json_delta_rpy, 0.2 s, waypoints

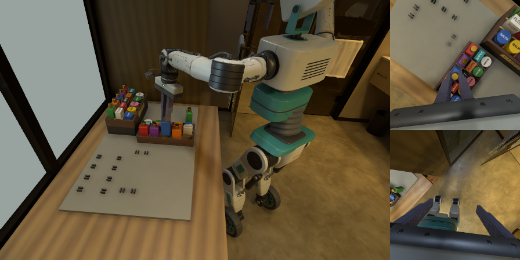R 362 -87 442, 0 0 -100, 0 -100 0, 128. L 209 548 150, -1 11 -99, 99 15 0, 19. Base. Camera -470 880 664, 64 -47 -61, -55 -83 6

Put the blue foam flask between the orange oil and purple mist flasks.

{"right": {"position": {"x": 0.1, "y": 0.0, "z": 0.0}}, "left": {"position": {"x": 1.0, "y": -1.2, "z": -5.5}, "grip": 0.12}}
